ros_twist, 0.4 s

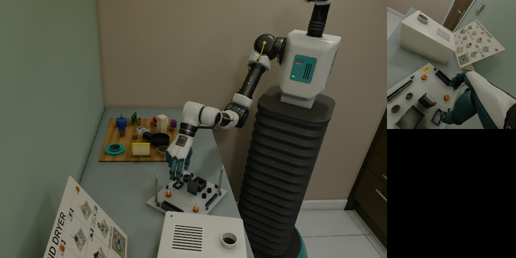R 589 -260 102, 2 1 -100, 100 7 2, 66, tips 15 6 124, 24 87 125, 6 87 125, -10 41 64, -21 39 59. Base. Camera 1354 149 761, -79 -39 -48, -48 88 8

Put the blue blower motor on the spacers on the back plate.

twist: {linear: {x: -0.114, y: -0.220, z: 0.006}, angular: {x: -0.02, y: 0.02, z: -0.76}}
gripper: {position: 0.066}
thumb: {thumb_x: 0.000, thumb_y: 0.000, thumb_z: 0.000}
index: {index_x: 0.000, index_y: 0.000, index_z: 0.000}
middle: {middle_x: 0.000, middle_y: 0.000, middle_z: 0.000}
ring: {ring_x: 0.000, ring_y: -0.003, ring_z: 0.005}
little: {little_x: 0.000, little_y: 0.000, little_z: 0.000}
cmd_vel: {linear: {x: 0.000, y: 0.000}, angular: {z: 0.000}}
